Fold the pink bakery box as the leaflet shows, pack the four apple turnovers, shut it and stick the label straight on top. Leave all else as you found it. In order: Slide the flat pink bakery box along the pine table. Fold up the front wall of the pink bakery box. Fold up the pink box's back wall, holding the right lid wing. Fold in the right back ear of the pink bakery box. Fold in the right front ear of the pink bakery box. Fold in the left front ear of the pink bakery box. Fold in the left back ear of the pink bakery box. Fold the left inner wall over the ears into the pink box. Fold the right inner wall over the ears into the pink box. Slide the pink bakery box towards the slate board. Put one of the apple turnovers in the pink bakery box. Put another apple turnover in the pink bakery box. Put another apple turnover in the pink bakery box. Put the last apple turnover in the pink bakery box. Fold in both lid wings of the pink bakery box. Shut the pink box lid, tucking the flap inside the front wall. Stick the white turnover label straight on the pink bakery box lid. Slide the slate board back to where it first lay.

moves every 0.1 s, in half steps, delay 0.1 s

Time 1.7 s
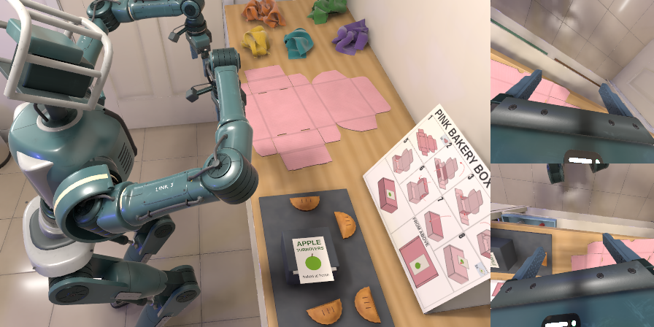C548 R486675438500600501458499591110e490633364 L457690537500600501457499590110e383647547

hold
R500496500 L500496500
R500484500e500484500 L500484500e500484500
R500468500e500468500 L500468500e500468500
R500456500e500456500 L500454500e500456500
R500448500e498454500 L500448500e500454498
R500450500e498456502 L500450500e502456498
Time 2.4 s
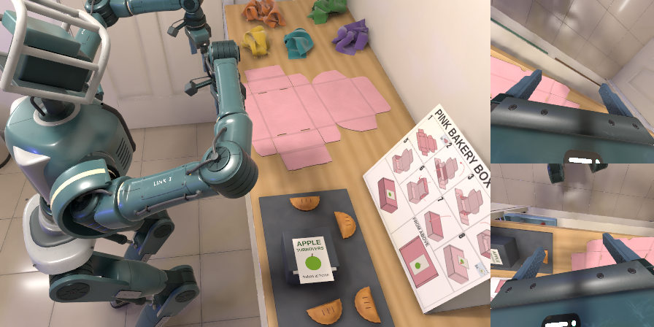C548 R486669438500600501458499591110e490627364 L457684537500600501457499590110e383641547

R500458500e500460500 L500460500e500462500
R500462500e502460500 L500462500e500460500
R500458500e500458500 L500458500e500456500
R500458500e500458500 L500458500e500458500
R500460500e500458500 L500460500e500460500
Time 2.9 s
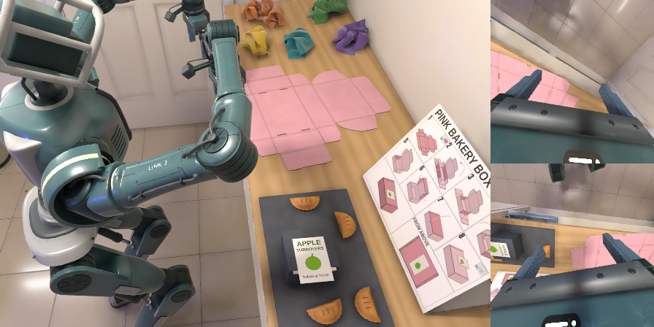C548 R486657438500600501458499591110e490616364 L457672537500600501457499590110e383630546

R500462500e500460500 L500462500e500460500
R500462500e500462500 L500462500e500460500
R500468500e502464498 L500468498e500464502
R500482500e502472498 L500480500e500472502
hold
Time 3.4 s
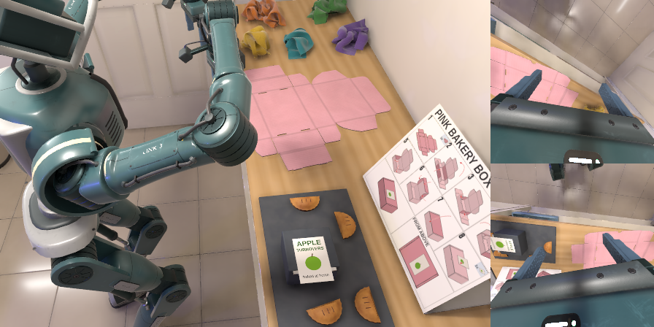C548 R486647438500600501458499591110e490605364 L457662537500600501457499590110e383619547

hold
L500500500
hold
hold
hold
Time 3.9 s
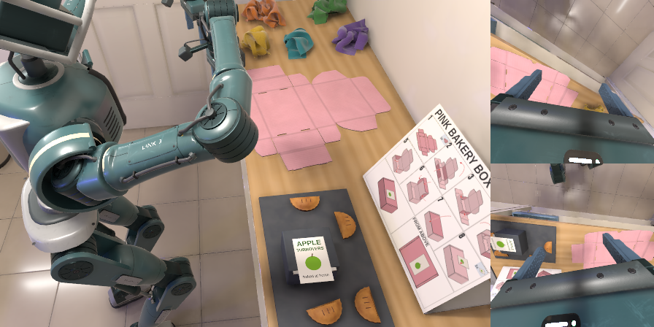C548 R486647438500600501458499591110e490604364 L457661537500600501457499590110e383618547

L503502496
L503506492498504500500
L506510487496506501500
L507514481496508501500
L508520475494508501500e510516502
L509524469492512501500e514524502
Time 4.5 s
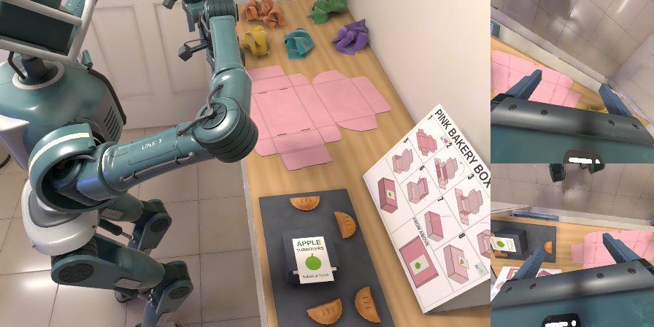C548 R486647438500600501458499591110e490604364 L458663535500600499461501592110e385619547

L512526466490514500500e514526502
L513530458490514500500e518526501
L512534451488516500500e522528500
L511538445486518500500e520532499
L510538443484518499500e520540499
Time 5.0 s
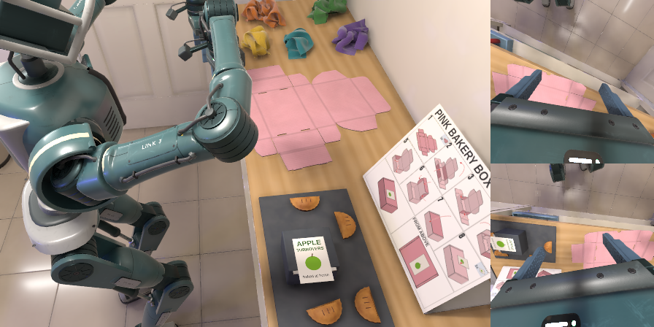C548 R486647438500600501458499591110e490604364 L461671525499599490472509596110e389625547

L507540436482520501500e523544498
L506542430478520500500e521548497
L505542426476520498500e517550495
L501542423474520498500e515554494
L498540418472520497500e518560491
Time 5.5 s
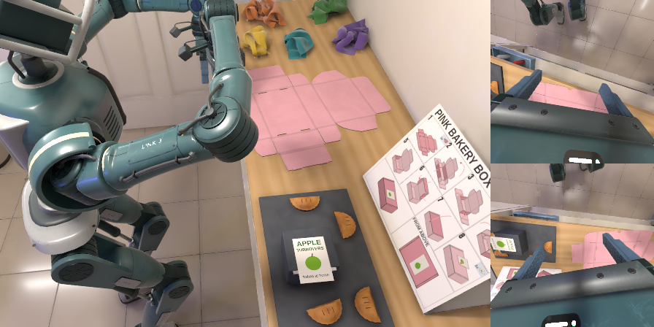C548 R486647438500600501458499591110e490604364 L463681508496596473489526596110e394637546

L496536416470520497500e514566488
L493534413466518496500e511570486
L489530413465516494500e503574484
L486524414465514494500e497578481
L484520416463512494500e492578478
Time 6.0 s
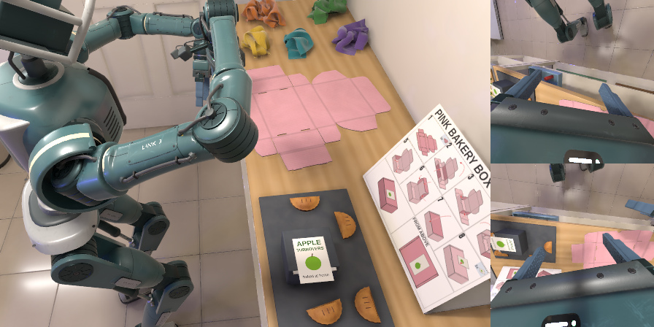C548 R486647438500600501458499591110e490604364 L462691485492585448507552585110e397654543

L481514420461510493500e486580473
L481510424459506493500e479582470
L481506432459502493500e471582467
L482502438459498493500e466580464
L481496446459496493500e458576458
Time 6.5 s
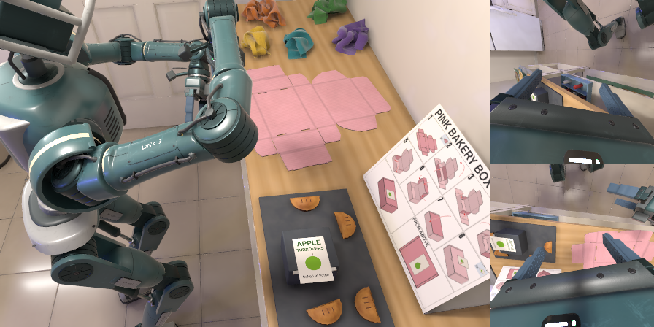C548 R486647438500600501458499591110e490604364 L457694465492562422516578561110e393675536

L481494454459492493500e451574455
L484492463461488493500e445568452
L487490471461484493500e442564449
L487488480461482493500e436558446
L490488490463478494500e433552444
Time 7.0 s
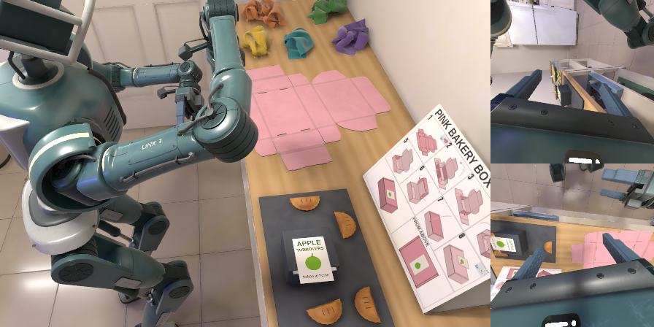C548 R486647438500600501458499591110e490604364 L453692454502530405519593530110e380694524

L492488501465474494500e427546439
L490488509468470495500e424538436
L491492517470468497500e423530438
L489498527472466499500e421522438
L486504534476466500500e422514436
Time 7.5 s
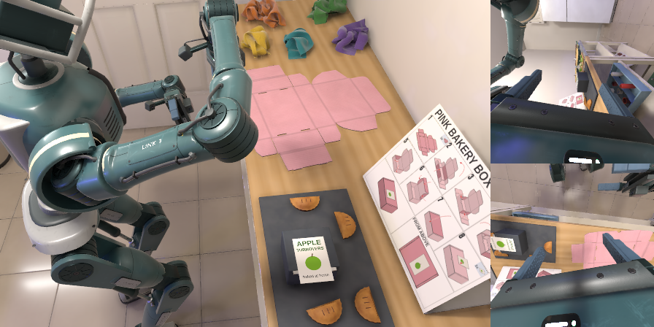C548 R486647438500600501458499591110e490604364 L450689455527499404520598505110e361705509

L483508540482464501500e424506436
L480512543483464503500e425498438
L478518545487464506500e429492443
L474520546489466506500e431486443
L470522548493466507500e434482446
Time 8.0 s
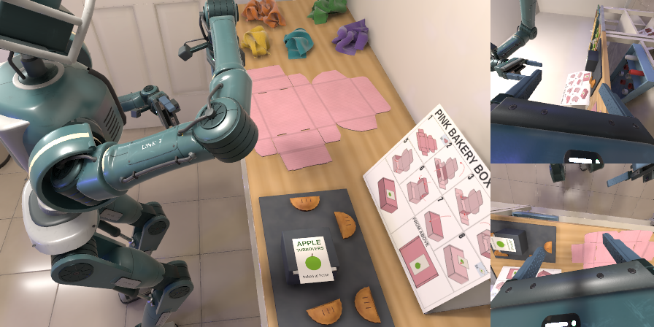C548 R486647438500600501458499591110e490604364 L446692465556485419518598494110e341706493

L466524547495468507500e438476449
L464524547496470510500e443474452
L462524542498472510500e449472457
R500500500 L463522540500474510500
L463522538502476511500
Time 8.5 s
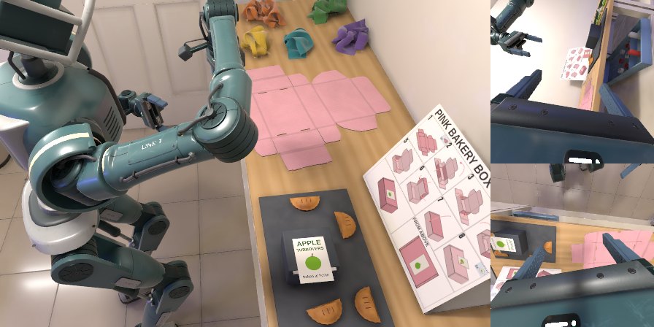C548 R486647438500600501458499591110e490604364 L437698478578486439512599494110e326699480

L464518534503478509500
L465516528503482509500
L467514525503484509500
L472514524503486509500
L476512520503488507500
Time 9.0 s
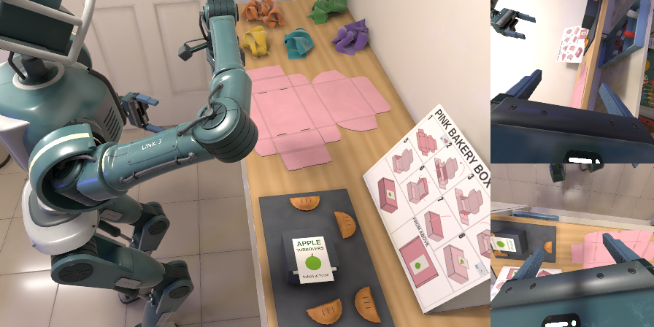C548 R486647438500600501458499591110e490604364 L427703486589495454505600498110e316692471

L481508515503492505500e483482491
L486504510501494504500e487484496
L491502507502496502500e490490496
L495502503
hold
